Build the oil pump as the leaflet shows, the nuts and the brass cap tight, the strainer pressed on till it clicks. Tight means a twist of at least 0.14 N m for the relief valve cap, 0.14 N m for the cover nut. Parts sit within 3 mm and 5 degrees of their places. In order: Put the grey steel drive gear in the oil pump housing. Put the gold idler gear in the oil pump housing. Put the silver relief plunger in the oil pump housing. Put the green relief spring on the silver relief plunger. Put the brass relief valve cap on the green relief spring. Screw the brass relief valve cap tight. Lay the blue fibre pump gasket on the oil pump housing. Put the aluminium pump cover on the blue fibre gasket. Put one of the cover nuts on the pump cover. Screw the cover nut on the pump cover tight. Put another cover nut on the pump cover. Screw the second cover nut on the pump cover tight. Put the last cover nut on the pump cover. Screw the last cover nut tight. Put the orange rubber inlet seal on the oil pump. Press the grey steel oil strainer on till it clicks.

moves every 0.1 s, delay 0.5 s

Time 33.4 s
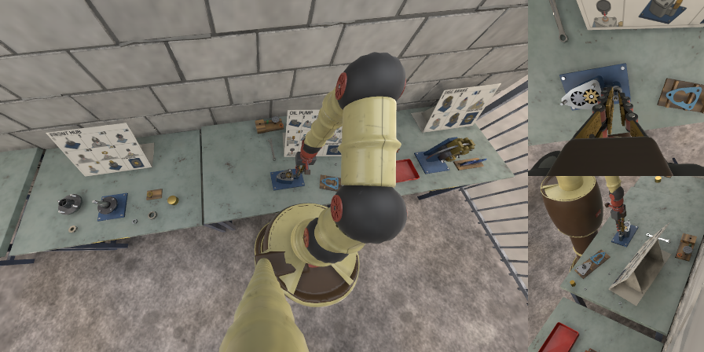C568 R550729351500600500600500502010e548561317

R501503499
R501502499
R500502499
R500503499
R500504499
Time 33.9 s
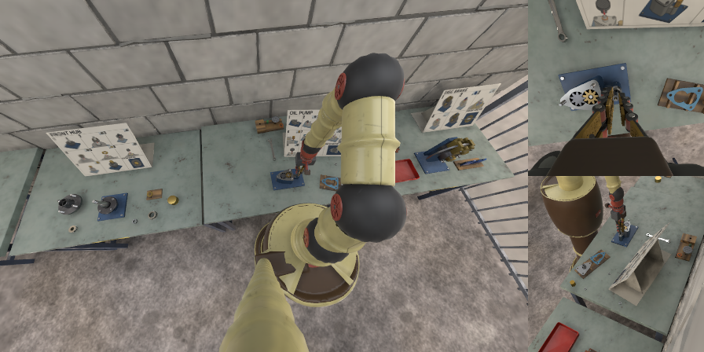C568 R551730351500600500600500502010e548562318

R500503499
R500503498
hold
hold
hold
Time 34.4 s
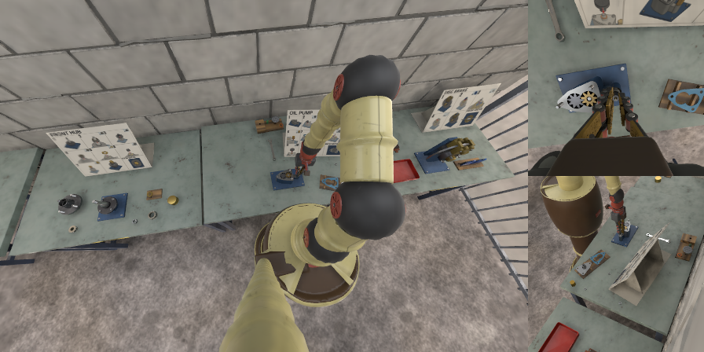C568 R551733351500600500600500502010e548564319

R500498499500500500514
R500498499500500500509
hold
hold
hold
hold
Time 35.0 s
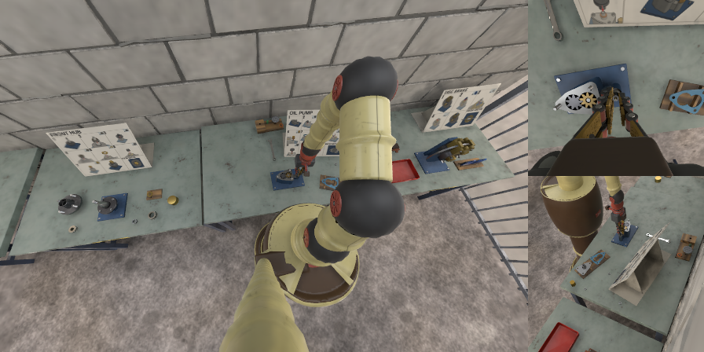C568 R551734351500600500600500502010e548565320

hold
hold
hold
hold
hold
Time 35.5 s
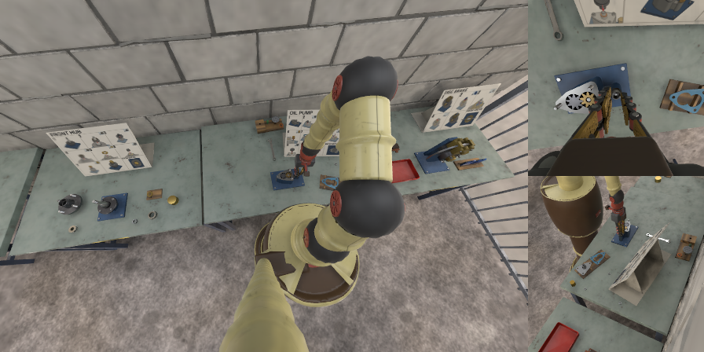C568 R551734351500600500600500502019e549565321

R501499499
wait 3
R501491499
R500484500
R499482505500498500500
R497482511500495500500
R493479525500491500500
R489475537500486500503
R482472546499480500500
